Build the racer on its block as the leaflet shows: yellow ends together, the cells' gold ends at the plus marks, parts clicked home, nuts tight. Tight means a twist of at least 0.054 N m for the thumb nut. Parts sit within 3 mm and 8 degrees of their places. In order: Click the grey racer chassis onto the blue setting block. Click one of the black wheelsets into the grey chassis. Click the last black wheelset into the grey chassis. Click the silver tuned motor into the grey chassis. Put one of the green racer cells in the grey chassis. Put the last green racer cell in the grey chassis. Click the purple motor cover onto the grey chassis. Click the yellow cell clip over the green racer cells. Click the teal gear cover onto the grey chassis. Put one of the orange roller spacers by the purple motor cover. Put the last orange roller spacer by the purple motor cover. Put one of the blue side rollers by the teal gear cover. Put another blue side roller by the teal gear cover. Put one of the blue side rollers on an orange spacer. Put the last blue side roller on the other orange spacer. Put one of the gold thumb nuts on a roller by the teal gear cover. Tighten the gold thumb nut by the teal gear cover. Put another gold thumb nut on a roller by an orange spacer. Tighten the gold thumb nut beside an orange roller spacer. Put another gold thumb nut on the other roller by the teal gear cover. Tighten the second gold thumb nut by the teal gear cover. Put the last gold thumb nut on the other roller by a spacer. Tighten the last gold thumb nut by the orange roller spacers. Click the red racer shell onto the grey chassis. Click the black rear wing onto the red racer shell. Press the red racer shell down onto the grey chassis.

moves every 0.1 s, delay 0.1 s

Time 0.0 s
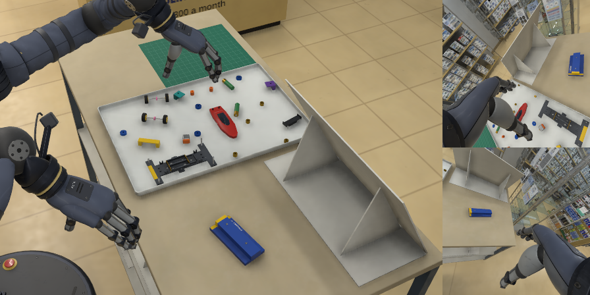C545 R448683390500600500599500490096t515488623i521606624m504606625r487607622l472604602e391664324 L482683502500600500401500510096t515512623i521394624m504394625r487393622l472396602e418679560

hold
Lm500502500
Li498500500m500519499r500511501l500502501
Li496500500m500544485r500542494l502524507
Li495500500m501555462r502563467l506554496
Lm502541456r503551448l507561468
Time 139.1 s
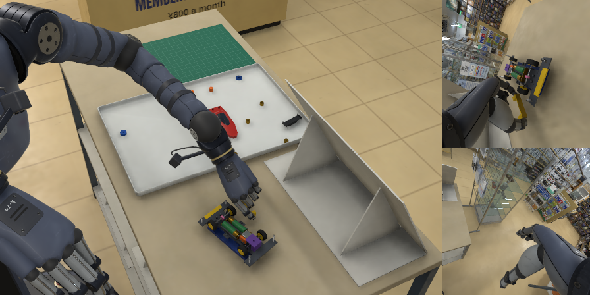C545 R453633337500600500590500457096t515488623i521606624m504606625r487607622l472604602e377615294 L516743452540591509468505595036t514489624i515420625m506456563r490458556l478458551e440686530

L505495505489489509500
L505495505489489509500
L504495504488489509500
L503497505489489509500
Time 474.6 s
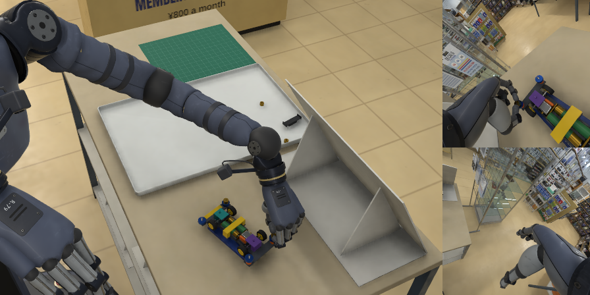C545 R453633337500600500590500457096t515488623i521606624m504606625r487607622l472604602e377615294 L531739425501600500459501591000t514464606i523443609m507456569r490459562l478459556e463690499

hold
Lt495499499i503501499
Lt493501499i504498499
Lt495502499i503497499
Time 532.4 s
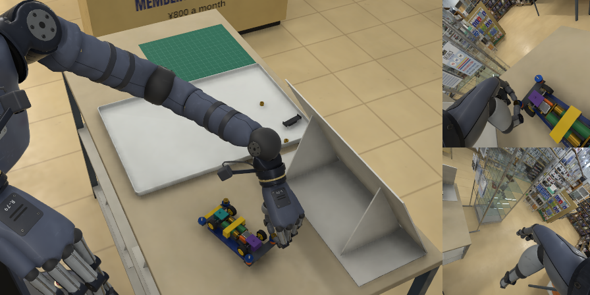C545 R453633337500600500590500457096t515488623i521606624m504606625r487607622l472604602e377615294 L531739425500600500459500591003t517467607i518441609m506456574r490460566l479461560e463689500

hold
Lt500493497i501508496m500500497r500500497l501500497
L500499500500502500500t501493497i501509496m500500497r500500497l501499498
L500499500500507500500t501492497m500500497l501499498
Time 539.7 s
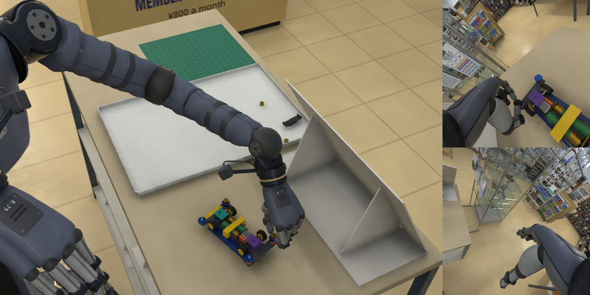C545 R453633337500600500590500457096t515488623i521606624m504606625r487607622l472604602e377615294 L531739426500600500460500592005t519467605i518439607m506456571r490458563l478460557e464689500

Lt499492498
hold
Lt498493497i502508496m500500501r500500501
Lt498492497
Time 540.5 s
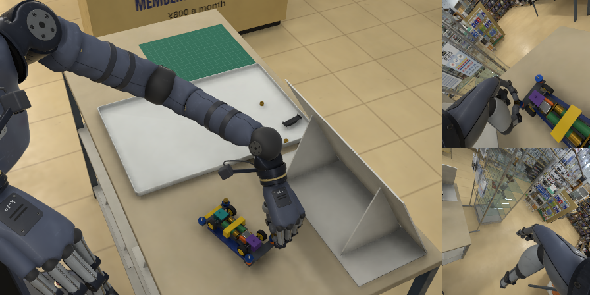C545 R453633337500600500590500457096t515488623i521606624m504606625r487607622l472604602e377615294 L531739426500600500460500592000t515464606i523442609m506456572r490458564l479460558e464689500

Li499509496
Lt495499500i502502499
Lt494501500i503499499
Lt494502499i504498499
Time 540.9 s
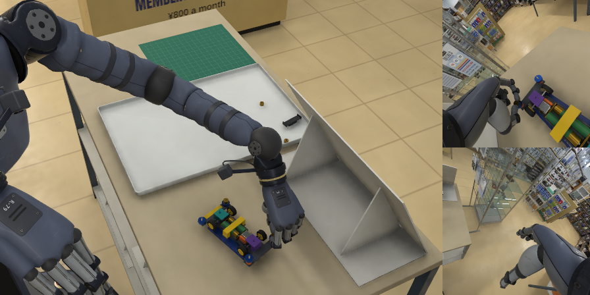C545 R453633337500600500590500457096t515488623i521606624m504606625r487607622l472604602e377615294 L531739425500600500460500592000t511463606i526443609m506456572r490458564l479460558e464689500

Lt499503499i501497499
Lt505503500i497496500
Lt509503500i492495500
Lt510503500i491497500
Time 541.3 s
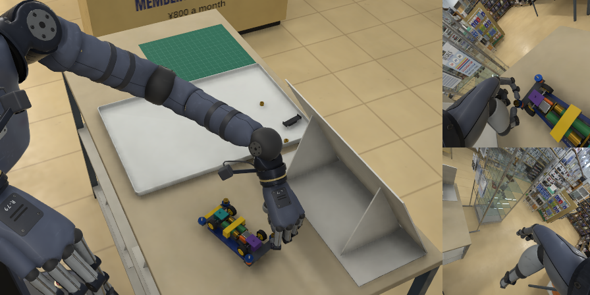C545 R453633337500600500590500457096t515488623i521606624m504606625r487607622l472604602e377615294 L531739426500600500460500592004t512466606i524439608m506456572r490458564l479460558e464689500

Lt507500500i494500500
Lt503496499i498506499
Lt501492498i501510498
Lt500491497i501510497
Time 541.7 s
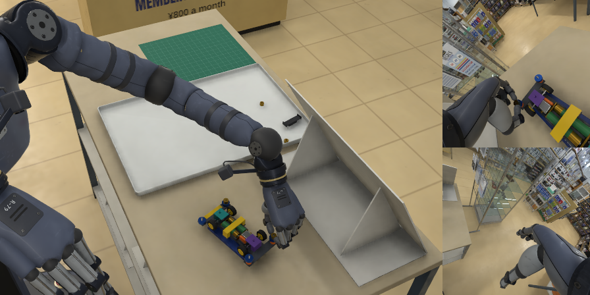C545 R453633337500600500590500457096t515488623i521606624m504606625r487607622l472604602e377615294 L531739426500600500460500592001t519465605i519441608m506456572r490458564l479460558e464689500

Lt498493498
Lt498493497i501508496
Lt498492497i502508496
Li503508496
Lt498492497i503509496
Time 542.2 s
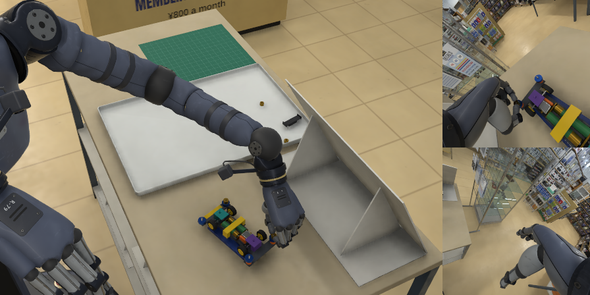C545 R453633337500600500590500457096t515488623i521606624m504606625r487607622l472604602e377615294 L531739426500600500460500592000t516464606i519442608m506456572r490458564l479460558e464689500

Lt498491497
Li501509496
Li501510496
Lt500491496
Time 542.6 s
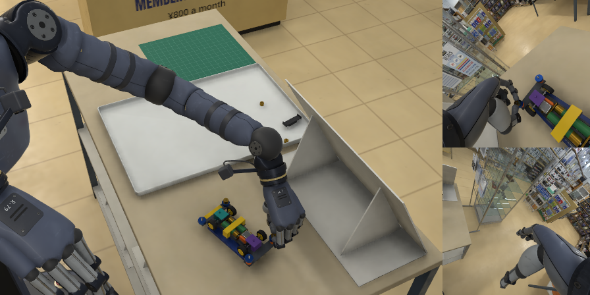C545 R453633337500600500590500457096t515488623i521606624m504606625r487607622l472604602e377615294 L531739426500600500460500592000t513463607i523442609m506456572r490458564l479460558e464689500

Lt495500499i503501499
Lt494502499i503497499
Lt496503500i502496500
Lt502503500i498495500
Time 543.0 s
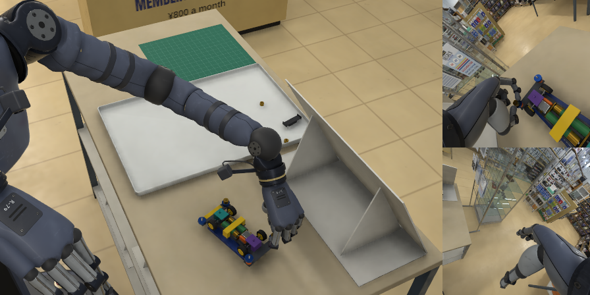C545 R453633337500600500590500457096t515488623i521606624m504606625r487607622l472604602e377615294 L531739426500600500460500592000t508464606i529442608m506456572r490458564l479460558e464689500

Lt507503500i493495500
Lt510503500i490496500
Lt508502500i492499500
Lt505498499i497504499
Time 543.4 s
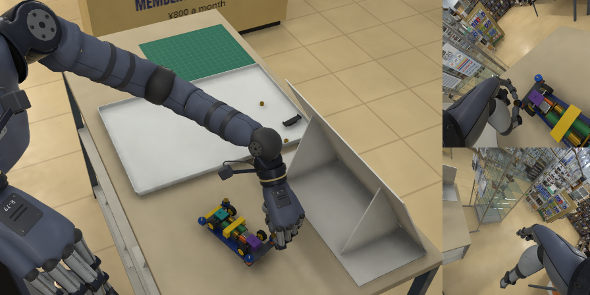C545 R453633337500600500590500457096t515488623i521606624m504606625r487607622l472604602e377615294 L531739426500600500460500592006t517468606i519437608m506456572r490458564l479460558e464689500

Lt501494498i500508498
Lt501491497i502510497
Lt498492498i501509497
hold
Li502508496
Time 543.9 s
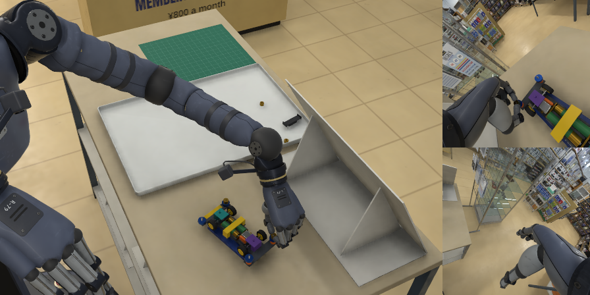C545 R453633337500600500590500457096t515488623i521606624m504606625r487607622l472604602e377614294 L531739425500600500460500592001t517464606i518442608m506456572r490458564l479460558e464689500

Lt499492497
L500501500t498492497i503509496
Li502509496
Lt498491497
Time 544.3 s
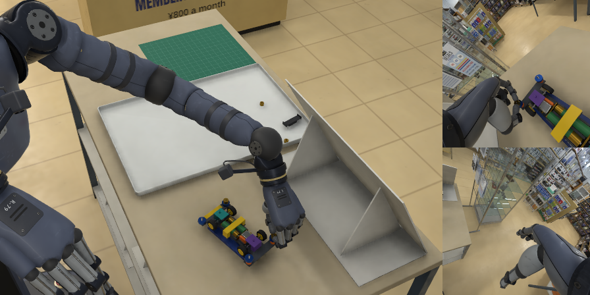C545 R453633337500600500590500457096t515488623i521606624m504606625r487607622l472604602e377614294 L531739426500600500460500592000t516464606i521442609m506456572r490458564l479460558e464689500

Li500509495
Lt499491496
Lt495499499i503502499
Lt494502499i505499499
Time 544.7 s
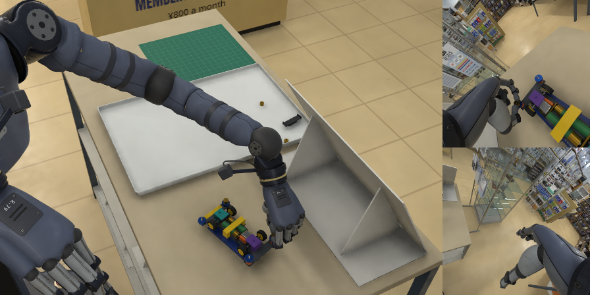C545 R453633337500600500590500457096t515488623i521606624m504606625r487607622l472604602e377615294 L531739426500600500460500592000t512463606i525443608m506456572r490458564l479460558e464689500

hold
Lt500503500i500496500
Lt505503500i495495500
Lt509503500i491495500
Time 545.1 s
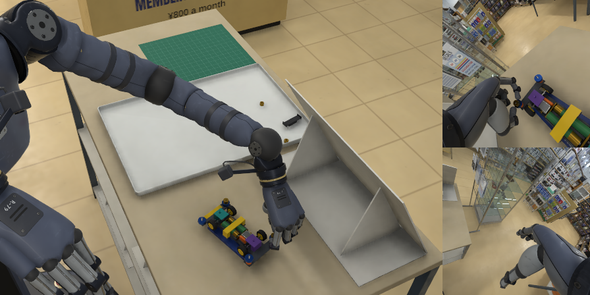C545 R453633337500600500590500457096t515488623i521606624m504606625r487607622l472604602e377615294 L531739426500600500460499592003t510466606i526439608m506456572r490458564l479460558e464689500

Lt509502500i491497500
Lt506500500i495502500
Lt503496499i499507499
Lt501491497i501511497
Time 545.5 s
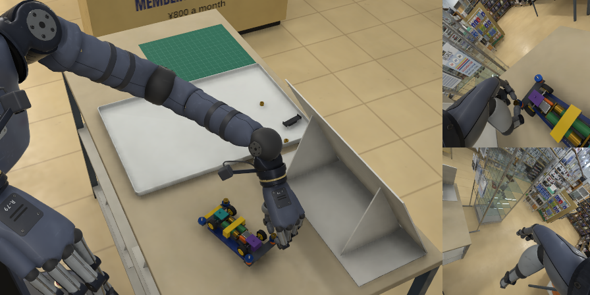C545 R453633337500600500590500457096t515488623i521606624m504606625r487607622l472604602e377615294 L531739425500600500460500592004t519467605i518440608m506456572r490458564l479460558e464689500

Lt499491498i501510497
hold
Lt499493497i502508496
Lt499492497
Lt498492496i503508495
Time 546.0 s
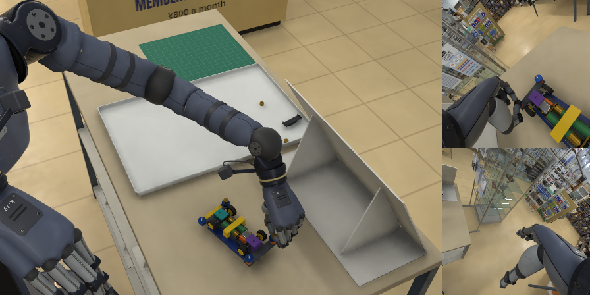C545 R453633337500600500590500457096t515488623i521606624m504606625r487607622l472604602e377615294 L531739425500600500460500592000t517464606i519442608m506456572r490458564l479460558e464689500

Li503509496
Lt498491496
hold
Lt498490497i499509496
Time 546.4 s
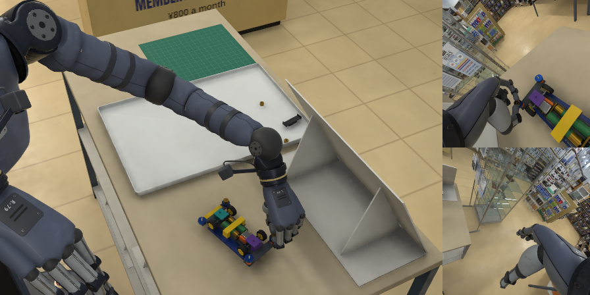C545 R453633337500600500590500457096t515488623i521606624m504606625r487607622l472604602e377615294 L531739425500600500460500592000t514463606i524443609m506456572r490458564l479460558e464689500

Lt496498500i503502499
Lt495501500i504500499
Lt495503499i504498499
Lt498503500i501497500
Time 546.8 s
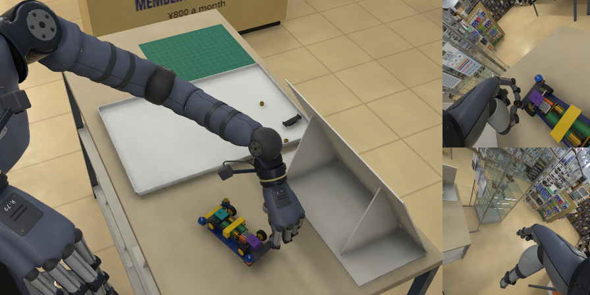C545 R453633337500600500590500457096t515488623i521606624m504606625r487607622l472604602e377615294 L531739425500600500460500592000t509464606i528443608m506456572r490458564l479460558e464689500

Lt503503500i497495500
Lt508503500i492495500
Lt511503500i491497500
Lt508501500i494500500
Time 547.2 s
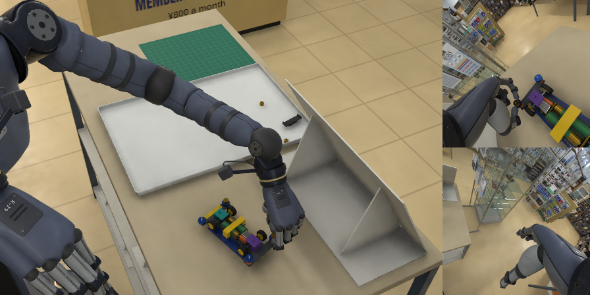C545 R453633337500600500590500457096t515488623i521606624m504606625r487607622l472604602e377615294 L531739426500600500460499592006t515468606i521437608m506456572r490458564l479460558e464689500

Lt504497499i498505499
Lt501492498i500509498
Lt500490497i501510497
Lt498492497i501508497
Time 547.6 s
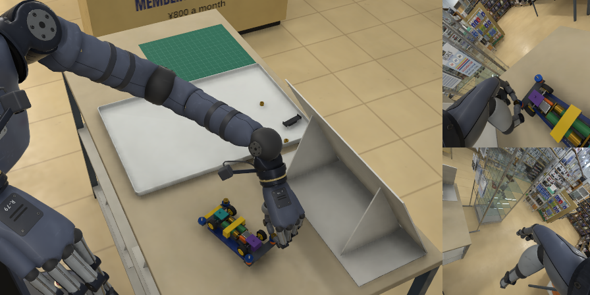C545 R453633337500600500590500457096t515488623i521606624m504606625r487607622l472604602e377615294 L531739425500600500460500592001t519465606i518442608m506456572r490458564l479460558e464689500

hold
Li502508496
Lt499493497
Lt499492497
Lt498492497i502509496
Li502509496
hold
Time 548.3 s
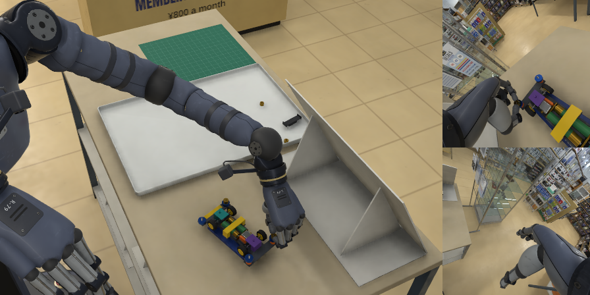C545 R453633337500600500590500457096t515488623i521606624m504606625r487607622l472604602e377615294 L531739426500600500460500592000t515464606i522442609m506456572r490458564l479460558e464689500

Lt499492496
Lt496501500i502500499
Lt496502499i504497499
Lt497503500
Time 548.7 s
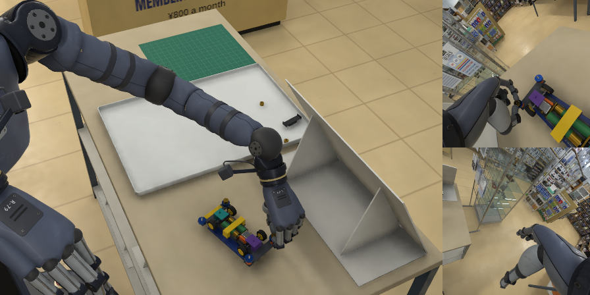C545 R453633337500600500590500457096t515488623i521606624m504606625r487607622l472604602e377615294 L531739425500600500460500592001t511465606i524442608m506456572r490458564l479460558e464689500

Lt501503500i500496500
Lt505502500i495497500
Lt507502500i492498500
Lt507501500i494500500
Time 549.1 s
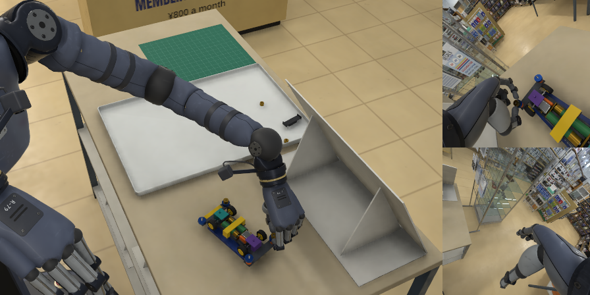C545 R453633337500600500590500457096t515488623i521606624m504606625r487607622l472604602e377615294 L531739425500600500460499592006t515467606i521437608m506456572r490458564l479460558e464689500

Lt504498499i497503499
Lt501494498i500507498
Lt500491497i501510497
Lt499492498i502509498
